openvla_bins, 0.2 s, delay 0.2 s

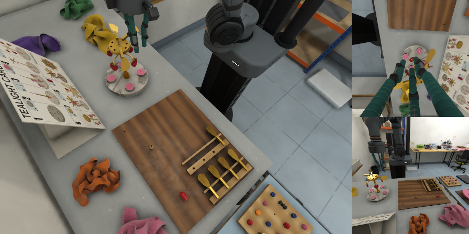R -129 -247 632, -9 45 89, -11 88 -46, 28. Base. Camera 700, 8 -45 -89

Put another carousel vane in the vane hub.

158 158 131 129 126 122 57 128 128 128
